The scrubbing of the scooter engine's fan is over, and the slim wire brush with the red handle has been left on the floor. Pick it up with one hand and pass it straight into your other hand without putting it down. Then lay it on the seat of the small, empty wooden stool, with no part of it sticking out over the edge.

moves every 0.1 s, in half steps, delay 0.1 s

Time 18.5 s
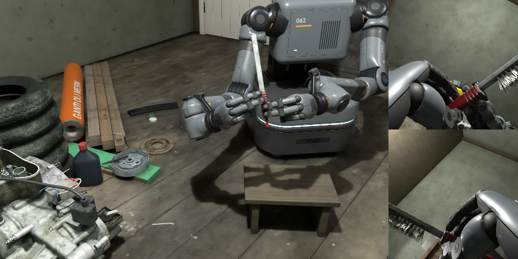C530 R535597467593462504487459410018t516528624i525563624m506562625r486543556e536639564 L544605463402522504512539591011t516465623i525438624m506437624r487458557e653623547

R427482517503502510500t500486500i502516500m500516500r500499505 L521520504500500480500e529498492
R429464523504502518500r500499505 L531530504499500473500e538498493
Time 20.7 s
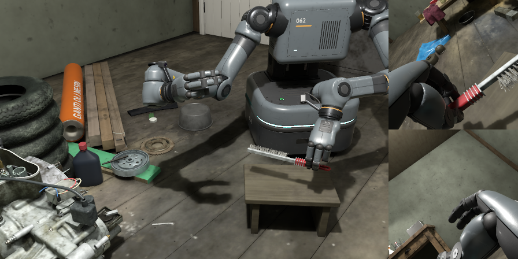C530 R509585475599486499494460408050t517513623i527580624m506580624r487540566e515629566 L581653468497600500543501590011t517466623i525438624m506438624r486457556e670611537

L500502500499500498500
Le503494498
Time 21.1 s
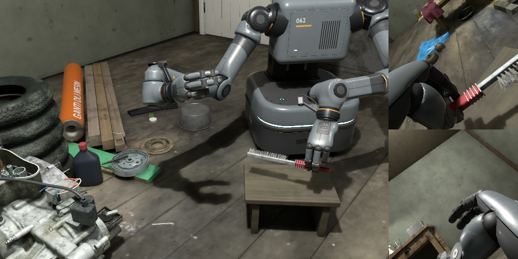C530 R509585475599486499494460408050t517513623i527580624m506580624r487540566e515629566 L581654468501600499543500590011t517466623i525438624m506438624r486457556e670610536

hold
hold
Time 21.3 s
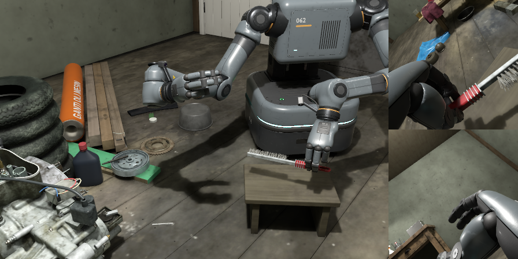C530 R509585475599486499494460409050t517513623i527580624m506580624r487540566e515629566 L581654468501600499543500590011t517466623i525438624m506438624r486457556e670610536

L500516503499502498500
L501534504499504498500
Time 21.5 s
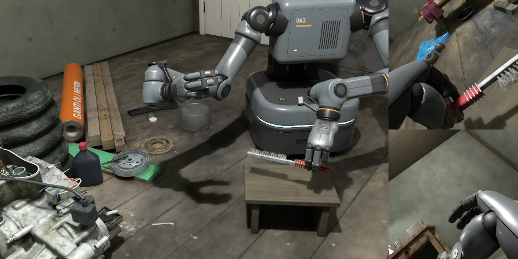C530 R509585475599486499494460408050t517513623i527580624m506580624r487540566e515629566 L581654468500600500543500590011t517466623i525438624m506438624r486457556e670610536

L504546505499504496500
L505550506498504494500
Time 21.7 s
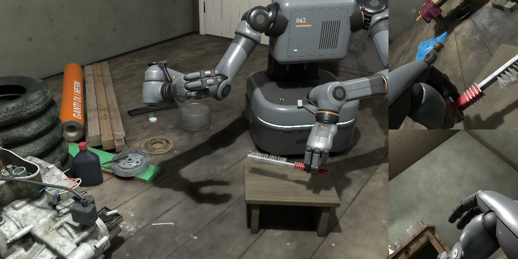C530 R509585475599486499494460408050t517513623i527580624m506580624r487540566e515629566 L581658468501600499545500589011t517466623i525438624m506438624r486457556e669611537

L503548508
L504540502
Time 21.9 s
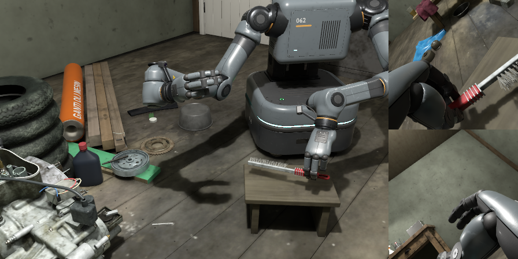C530 R509585475599486499494460408050t517513623i527580624m506580624r487540566e515629566 L581663469504600498546500589011t517466623i525438624m506438624r486457556e669613538

L501530502
L500520500
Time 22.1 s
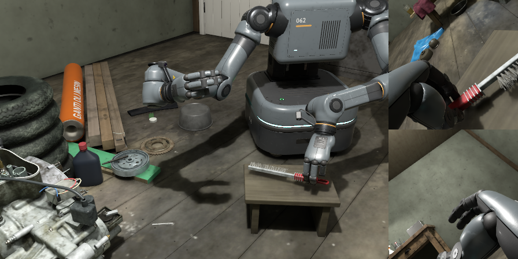C530 R509585475599486499494460408050t517513623i527580624m506580624r487540566e515629566 L582668469504600498546500589011t517466623i525438624m506438624r486457556e669615539

L500510500
hold
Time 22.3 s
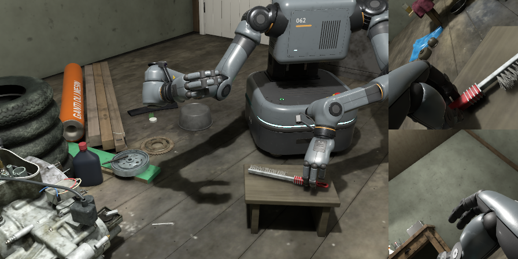C530 R509585475599486499494460408050t517513623i527580624m506580624r487540566e515629566 L582670469505600498546500589011t517466623i525438624m506438624r486457556e668615539

hold
hold
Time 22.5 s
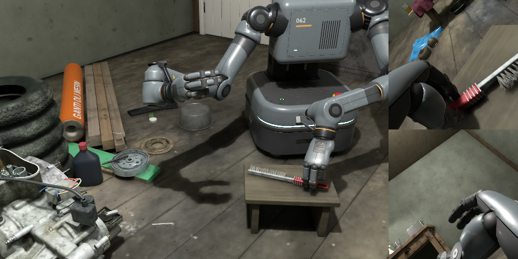C530 R509585475599486499494460408050t517513623i527580624m506580624r487540566e515629566 L582671469504600498546500589011t517466623i525438624m506438624r486457556e668616540

L500502500
L500506500
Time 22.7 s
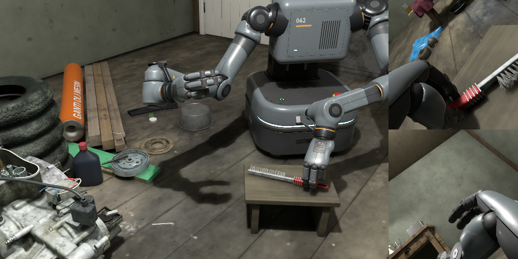C530 R509585475599486499494460408050t517513623i527580624m506580624r487540566e515629566 L582671469504600498546500589011t517466623i525438624m506438624r486457556e668616540

L500510500
L500510500
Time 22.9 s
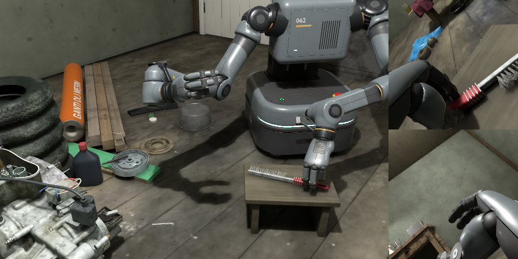C530 R509585475599486499494460408050t517513623i527580624m506580624r487540566e515629566 L582672469504600498546500589011t517466623i525438624m506438624r486457556e668616540

L500510500
L500510500
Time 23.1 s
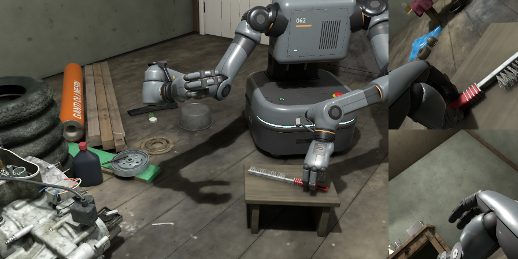C530 R509585475599486499494460408050t517513623i527580624m506580624r487540566e515629566 L582673469504600498546500589011t517466623i525438624m506438624r486457556e668616540

L500500500
hold
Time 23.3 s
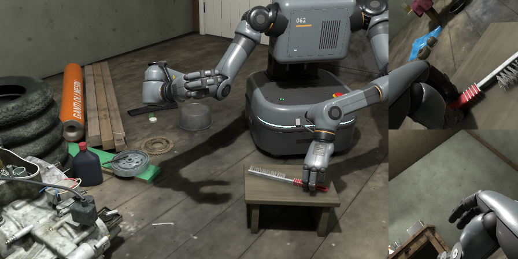C530 R509585475599486499494460409050t517513623i527580624m506580624r487540566e515629566 L582673469504600498546500589011t517466623i525438624m506438624r486457556e667616540

L500500500t506463481i498520492
hold
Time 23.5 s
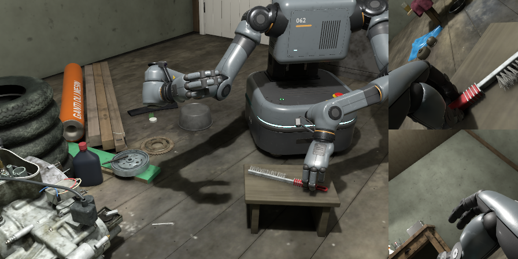C530 R509585475599486499494460409050t517513623i527580624m506580624r487540566e515629566 L582673469504600498546500589011t517466623i525438624m506438624r486457556e667616540

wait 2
Lt503476491i499513496m500512495
L500498500t500496499i500502499m500502499
Lt500501500i500499500m500499500
L500496500t500501500i500499500m500499500
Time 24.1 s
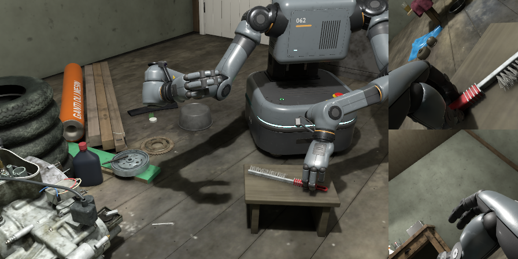C530 R509585475599486499494460409050t517513623i527580624m506580624r487540566e515629566 L582673469504600498546500589014t517467624i525437624m506437625r486457556e668616540

L500492500t500501500i500498500m500498500
L503484500t500502500i500498500m500498500
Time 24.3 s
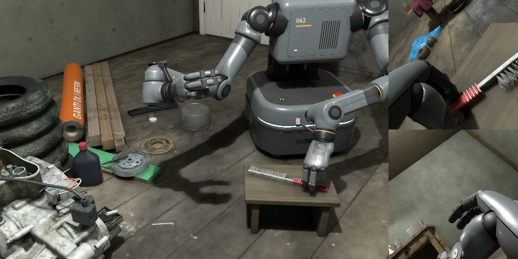C530 R509585475599486499494460408050t517513623i527580624m506580624r487540566e515629566 L582672469504600498546500589016t517469624i525436625m506436625r486457556e668616540

L504468502t500509500i501493500m500493500r500501503
L507448502t500514500i501488500m500488500r500502506
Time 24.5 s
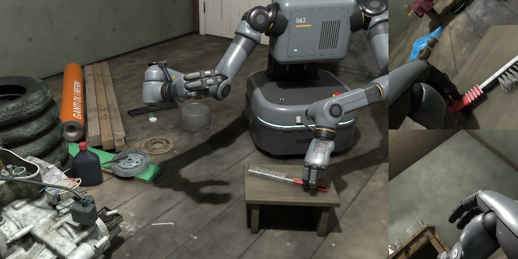C530 R509585475599486499494460409050t517513623i527580624m506580624r487540566e515629566 L582670469504600498546500589019t517470624i525434624m506435625r486457556e668616540

L523428507i501490500m500491500r500502507
L543418512t500506500i500496500m500495500r500502506
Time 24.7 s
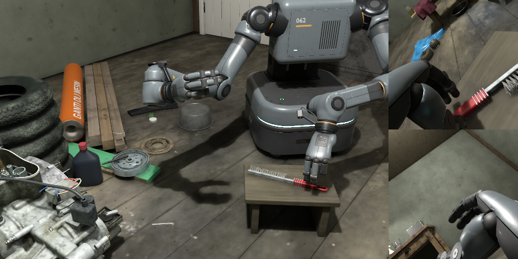C530 R509585475599486499494460409050t517513623i527580624m506580624r487540566e515629566 L583664470504600498546500589036t517479624i526426625m506427625r487459560e670615539

L560424519r500501505e568480500
L574434523e576480506
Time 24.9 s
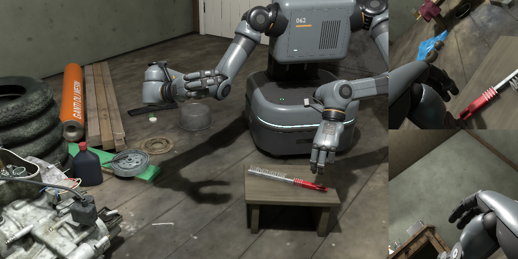C530 R509585475599486499494460409050t517513623i527580624m506580624r487540566e515629566 L589654471504600498546500589041t517482624i526424625m506424625r487460564e676613539

L571446523
L559458520
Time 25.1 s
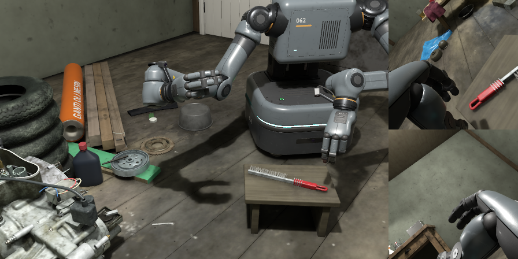C530 R509585475599486499494460409050t517513623i527580624m506580624r487540566e515629566 L597647474504600497546501589042t517483624i526424625m506424625r487460566e684611539

L544466514
L530472509
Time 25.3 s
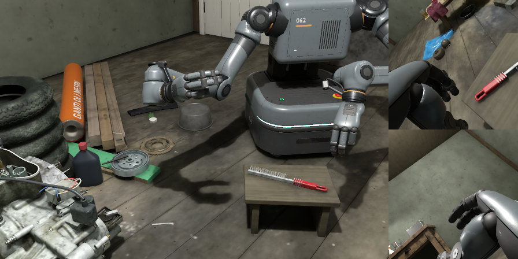C530 R509585475599486499494460409050t517513623i527580624m506580624r487540566e515629566 L603643476504600497546501589042t517483624i526424625m506424625r487460566e690610541

L515486506
hold
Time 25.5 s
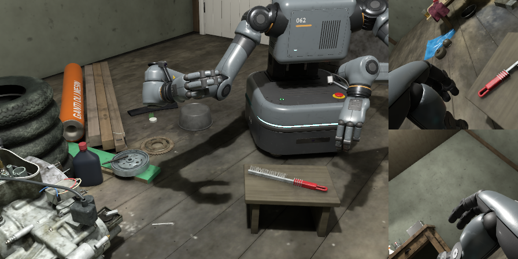C530 R509585475599486499494460409050t517513623i527580624m506580624r487540566e515629566 L606640477504600498546500589042t517483624i526424625m506424625r487460566e694609542

hold
hold
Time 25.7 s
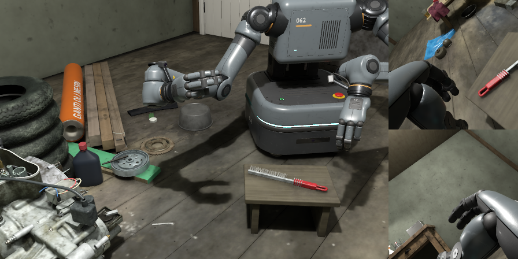C530 R509585475599486499494460409050t517513623i527580624m506580624r487540566e515629566 L606640477504600498546500589042t517483624i526424625m506424625r487460566e694609542

hold
hold
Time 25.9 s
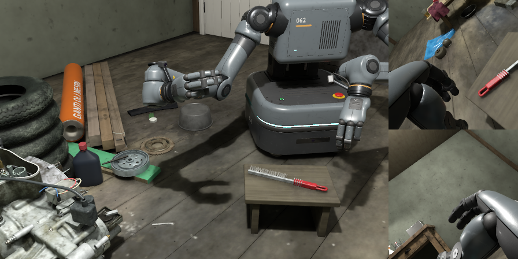C530 R509585475599486499494460409050t517513623i527580624m506580624r487540566e515629566 L606640477504600498546500589041t517483624i526424625m506424625r487460566e694609542

hold
hold
